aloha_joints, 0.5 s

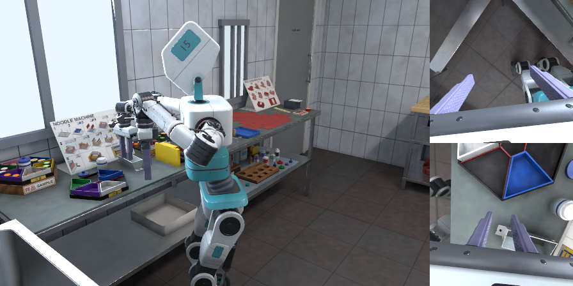R joints 91 48 -86 112 -88 94 20, 425 -200 966, 1 0 -100, 68 -73 0, 42. L joints 124 76 -91 126 117 -111 55, 300 320 1106, 0 0 -100, 0 -100 0, 128. Torso joints 373. Base. Camera 250 1572 1626, -15 -93 -32, -99 16 0
[2.171, 1.330, -1.583, 2.205, 2.046, -1.931, 0.962, 1.00, 1.589, 0.842, -1.503, 1.947, -1.534, 1.637, 0.355, 0.33, 0.373, 0.000, 0.000, 0.000]

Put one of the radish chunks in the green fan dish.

[2.171, 1.330, -1.583, 2.206, 2.045, -1.932, 0.963, 1.00, 1.587, 1.219, -1.498, 2.036, -1.526, 1.647, 0.044, 0.33, 0.373, 0.000, 0.000, 0.000]
